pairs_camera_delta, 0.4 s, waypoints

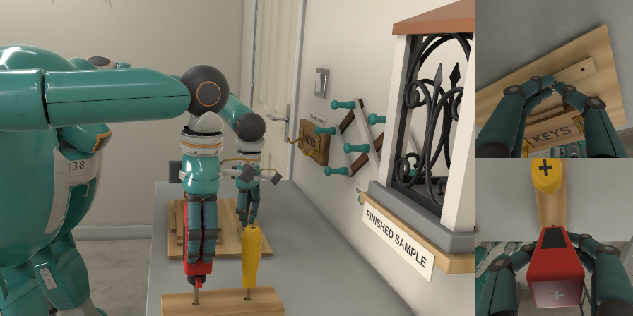R -61 133 656, -6 97 24, 21 25 -94, 35, tips 0 -26 145, 12 26 146, -12 27 147. L 22 153 1078, -4 96 28, -36 25 -90, 2, tips 0 10 146, 12 -8 146, -12 -10 147. Base. Camera 471, 4 -97 -25

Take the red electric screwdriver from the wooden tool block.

R: position x=+7 y=-75 z=+17 rotation rx=-0.2 ry=+0.1 rz=-0.4 grip=-15 thumb thumb_x=+0 thumb_y=+30 thumb_z=-14 index index_x=+0 index_y=-25 index_z=-9 middle middle_x=+0 middle_y=-25 middle_z=-9 | L: position x=-55 y=-43 z=+53 rotation rx=+0.0 ry=+0.0 rz=+0.1 grip=-1 thumb thumb_x=+0 thumb_y=-2 thumb_z=-1 index index_x=+0 index_y=+0 index_z=+0 middle middle_x=+0 middle_y=+3 middle_z=-1 | base forward=+0 left=+0 turn_left=+0.0
